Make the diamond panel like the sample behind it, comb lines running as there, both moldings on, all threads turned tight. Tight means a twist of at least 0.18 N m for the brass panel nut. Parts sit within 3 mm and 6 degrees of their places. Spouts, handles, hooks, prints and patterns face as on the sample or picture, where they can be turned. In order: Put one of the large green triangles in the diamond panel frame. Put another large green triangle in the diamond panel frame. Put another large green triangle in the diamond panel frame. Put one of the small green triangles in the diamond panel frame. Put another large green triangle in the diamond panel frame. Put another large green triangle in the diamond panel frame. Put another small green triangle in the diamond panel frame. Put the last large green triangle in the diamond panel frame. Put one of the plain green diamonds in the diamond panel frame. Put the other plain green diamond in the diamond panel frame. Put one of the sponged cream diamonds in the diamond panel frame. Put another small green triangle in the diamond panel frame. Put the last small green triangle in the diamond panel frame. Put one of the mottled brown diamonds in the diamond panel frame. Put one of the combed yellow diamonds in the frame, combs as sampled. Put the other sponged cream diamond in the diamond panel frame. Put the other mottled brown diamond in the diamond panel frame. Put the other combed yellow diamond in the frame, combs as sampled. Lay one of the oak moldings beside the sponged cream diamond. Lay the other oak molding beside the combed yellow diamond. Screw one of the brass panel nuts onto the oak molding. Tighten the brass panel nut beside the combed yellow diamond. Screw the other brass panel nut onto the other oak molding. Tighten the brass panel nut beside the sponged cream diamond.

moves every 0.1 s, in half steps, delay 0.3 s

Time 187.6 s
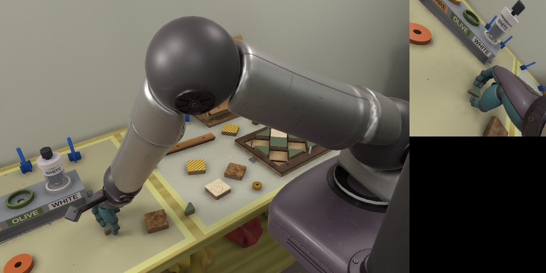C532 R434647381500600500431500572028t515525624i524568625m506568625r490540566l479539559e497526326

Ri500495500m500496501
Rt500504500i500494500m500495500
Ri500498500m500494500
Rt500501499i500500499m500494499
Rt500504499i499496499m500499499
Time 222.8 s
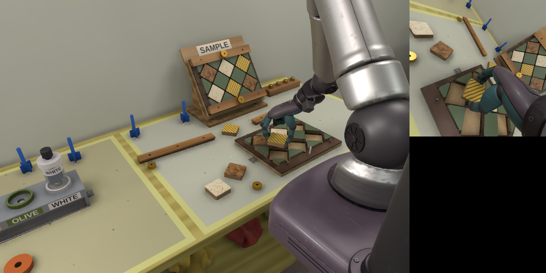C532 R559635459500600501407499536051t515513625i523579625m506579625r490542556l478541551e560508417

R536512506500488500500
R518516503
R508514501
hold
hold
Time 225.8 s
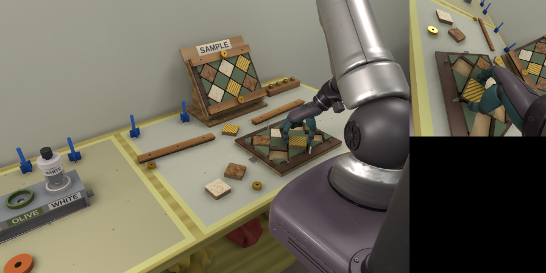C532 R571640462500600500402500520054t515511625i524580626m506580625r490542556l478541551e566516424

R452472464500514500500r500499507l501498506
R423478444500522500500l500499503
R402484428500528500500t500501500r500500504l500500503
R388492419500532500500l500500502
R386496413500536500500r500500502l501499503
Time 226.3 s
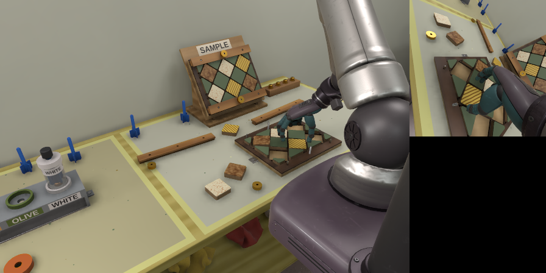C532 R566636459500600500403500525067t515506625i524587626m506588625r490540562l479539556e562510419

R385498411500536500500l500500502
R385498411500536500500l500500501
R385498411500536500500
R385500411500536500500
R385500411500536500500
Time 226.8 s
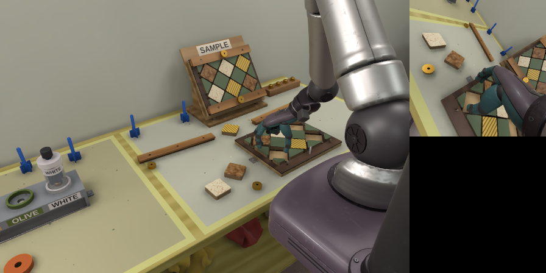C532 R543635443500600500412500548067t515506625i524587626m506588625r490540566l478539559e552500407

R388502414500536500500
R395506419500534500500
R404510427500532500500e392510405
R421518438500526500500e402518416
R439524452500520500500e418526435
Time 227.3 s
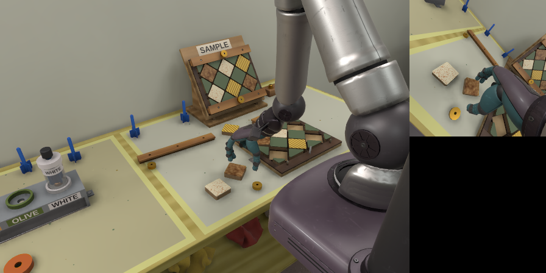C532 R518635425500600500427500569067t515506625i524587626m506588625r490540566l478539559e534497392

R464526471
R484524487502508501500
R495516496
hold
R500502500500500500500
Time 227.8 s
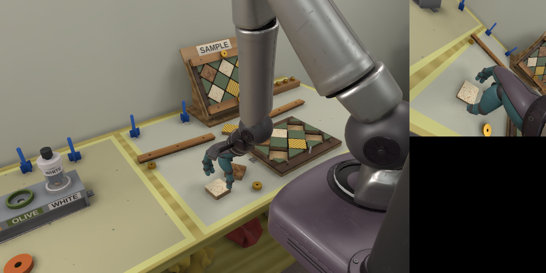C532 R503640414500600500439500579067t515506625i524587626m506588625r490540566l478539559e518502381

hold
hold
R503498499
hold
hold
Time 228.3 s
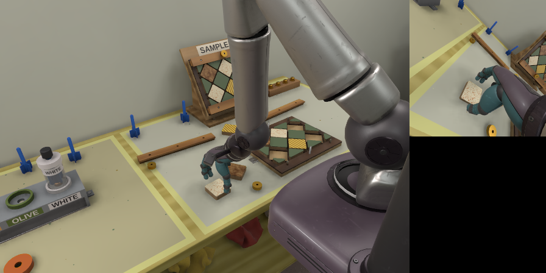C532 R503641414500600500440500580067t515506625i524587626m506588625r490540566l478539559e516503381

hold
hold
R504498501
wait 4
R504504500
R504510500
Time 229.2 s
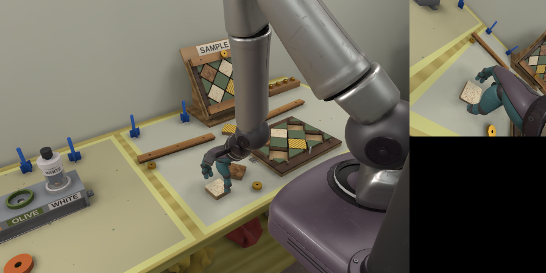C532 R503641414500600500440500580067t515506625i524587626m506588625r490540566l478539559e516503381

R504520501
R504524501
R504522501
R506516500
R504508501
hold
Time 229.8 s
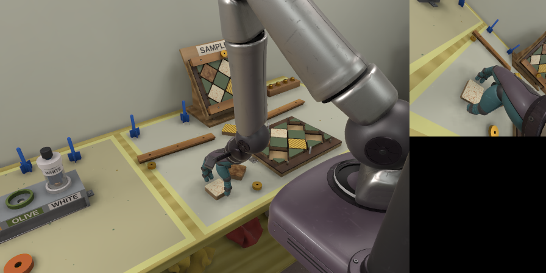C532 R503645414501600500440500580067t515506625i524587626m506588625r490540566l478539559e513507383

R502500501
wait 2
Rt500504500i500496500m500495500
R503500499
Rt500504500i500496500m500495500
Rt500504500i500495500m500495500
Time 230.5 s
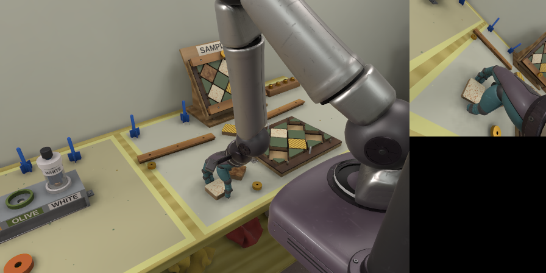C532 R504646415500600500440500580062t515508625i524585626m506585625r490540566l478539559e512508384

R500500500i500495500m500495500
Rt500504500i500495500m500495500
Rt500499500i500495500m500500499
Rt500503500i500499500m500499500
Rt500508499i500498499m500497499r500500498l501500498
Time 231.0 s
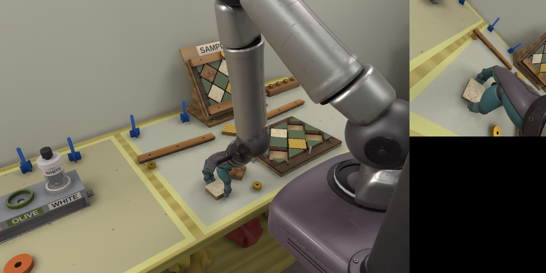C532 R503647415500600500440500580053t515511625i524580626m506579626r490540566l478539559e512509384

Rt501514498i500496499m500494499r500500497
Rt501512499l501500497
Rt500512499i499493500m500493499r500500497
R504492500r500500497l501500498
R504482500500496500500r500500497l500500498
R514466508500490500500
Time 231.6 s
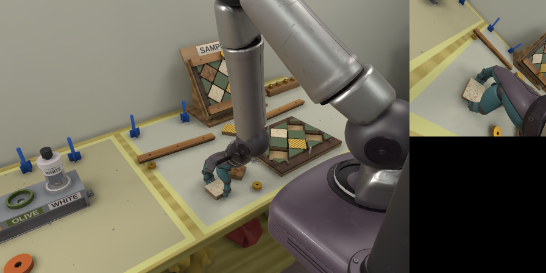C532 R503647415500600500440500580051t515513624i524579625m506579625r490540563l479539557e512509384

R529452520499482502500t501512499r500500497l500500498
R553448539499474502500
R580454558499466502500r500501497l500501498
R600466572500458500500
R613480579500454500500e627486585
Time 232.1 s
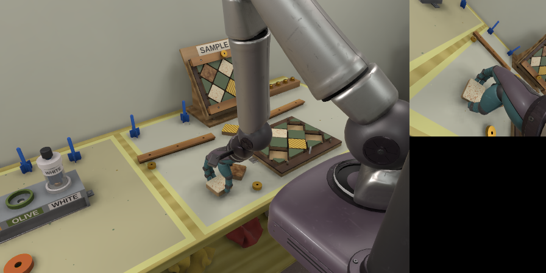C532 R506641416500600500435500576051t515512624i523578626m506579625r491540559l479539554e522502387

R618490582500452500500r499501499l500501499e617502579
R620496582500452500500e600514572
R619500580500454500500e582522563
R616500577500456500500r500502499l500501499
R605504566498460499500
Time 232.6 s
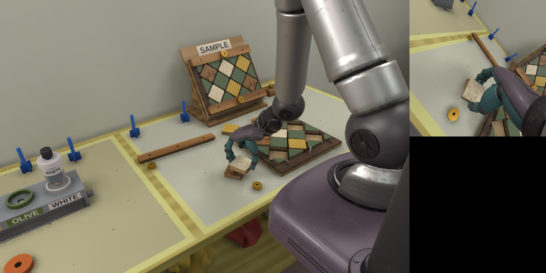C532 R529635434500600501413499550051t515512624i523578626m506578625r490542556l478541551e547499404

R587504556499466497500
R569506543499474497500
R548506530501482498500
R531508519500490500500
R516512509
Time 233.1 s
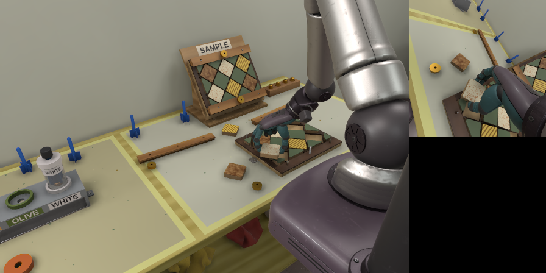C532 R550636448500600500403500524051t515512624i523578626m506578625r490543556l478542550e557505414

R507512505
hold
hold
hold
hold
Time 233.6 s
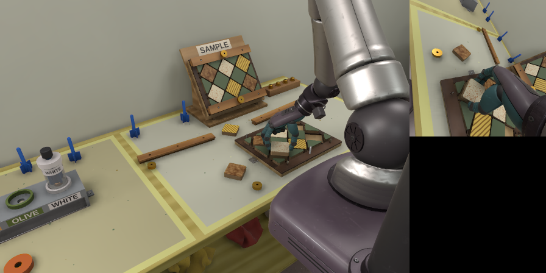C532 R554638451500600500402500520051t515512624i523578626m506578625r490543556l478542550e559508417

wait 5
R499498497
hold
hold
R499502497
R498504499
R500508500
R500508500
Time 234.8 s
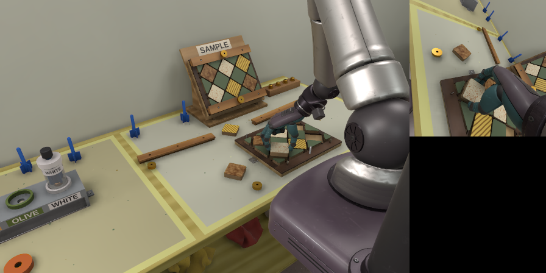C532 R553638451500600500402500520051t515512624i523578626m506578625r490543556l478542550e559508417

R500508500
R501506498
R501504498
hold
hold
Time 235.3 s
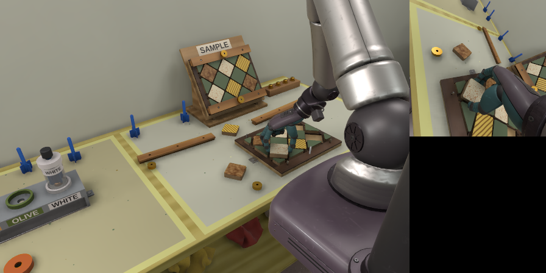C532 R553640451500600500402500520051t515512624i523578626m506578625r490543556l478542550e559510418

Rt501506500i500497500m500497500
R501500498t500501500i500500501m500499500
Rt500498500i500502500m500502500
R501498498t500496500i500505500m500505500
R499490497t500493500i500510499m500509500r500499502l500499501
R493482495t500495500i500510500m500509500r500496504l501498505
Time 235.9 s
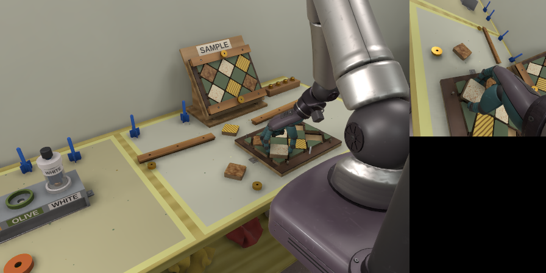C532 R553640451500600500402500520054t515510625i524579626m506579626r490543556l478542550e559510418

R468478483500504500500t500498500i500505500m500504500r500499505l500499504
R439480469500510500500t500501500i500500499r500499503l500500504
R403484451500514500500i500498500r500501504l501499504
R382490440500518500500i500499500r500500504
R374498437500518500500l501499503
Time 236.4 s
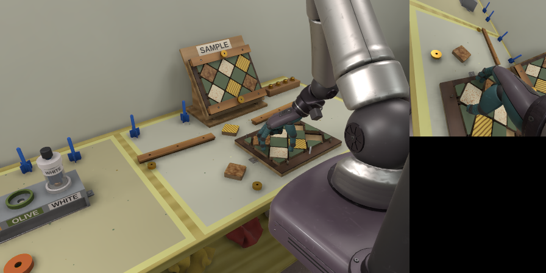C532 R547637448500600500403500523067t515506625i523588625m506588626r490541561l478541556e557506415

R380504439500518500500r500500502
R398510448500516500500
R420516457500512500500r500499501
R451522472500508500500r500499501
R476524484
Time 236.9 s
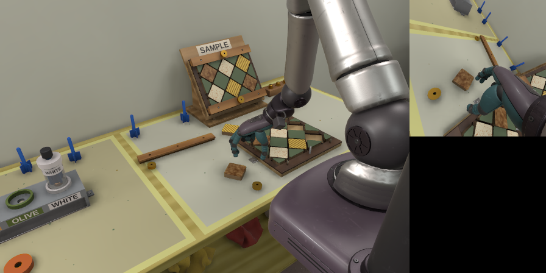C532 R524637437500600500406500534067t515506625i523588626m506588626r490541565l479539559e547502407

R493516495
hold
hold
hold
hold
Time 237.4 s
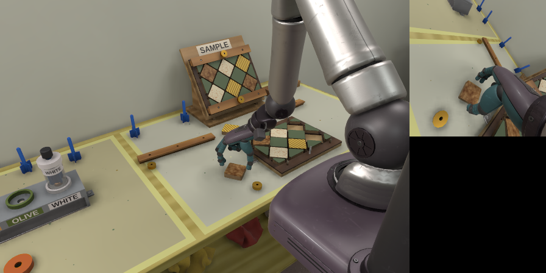C532 R517641434500600500407500538067t515506625i523588626m506588626r490540566l479539559e542504407

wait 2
R503504499
R501510498
R501518498502502501500
R501524498
R503524499
R503518499500500500500
hold
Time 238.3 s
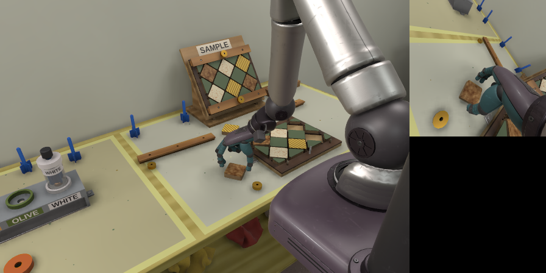C532 R517643434500600500408500538067t515506625i523588626m506588626r490540566l479539559e541506409

hold
hold
Rt500504500i500496500m500495500
R503500499
Rt500504500i500496500m500495500
Rt500504500i500495500m500495500
